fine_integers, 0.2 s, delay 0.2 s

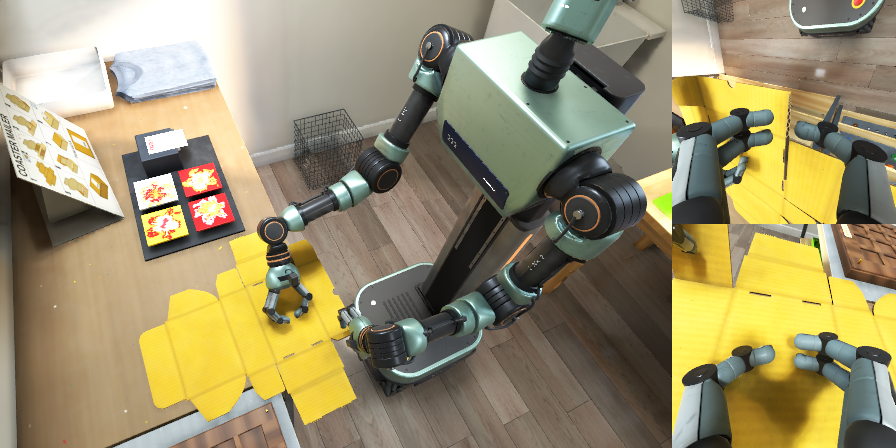R 556 32 11, 9 78 -62, 97 8 24, 18, tips 0 -17 129, 12 18 130, -12 17 130. L 441 122 33, 0 -50 -86, 0 86 -50, 20, tips 0 19 129, 12 -18 131, -12 -19 130. Base. Camera 700 421 1028, -30 -49 -82, -90 43 7
55636,3226,1142,-15723,-19065,-9991,1807,0,-1747,12874,1152,1792,13042,-1152,1747,13039,44138,12162,3283,-7,30313,-8178,2043,0,1920,12913,1152,-1807,13060,-1151,-1859,13046,0,0,0

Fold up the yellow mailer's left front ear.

55236,3125,-666,-15713,-19118,-10144,2568,0,-2547,13374,1151,1747,13054,-1151,1747,13054,45071,10560,5704,-218,30028,-9114,3142,0,2545,12914,1152,-2423,13063,-1152,-2408,13051,-2,2,4
